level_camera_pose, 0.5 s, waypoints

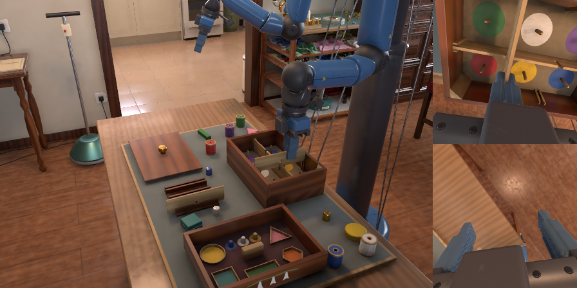R -76 414 1538, -34 94 3, 9 0 100, 94. L 193 547 899, 0 100 0, -38 0 93, 3. Base. Camera 1436, -1 50 87, 100 2 0
R481603635466594503509500600094 L548637475500600500462500593003 B500500500

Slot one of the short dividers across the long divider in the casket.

L548645475500600500462500593000
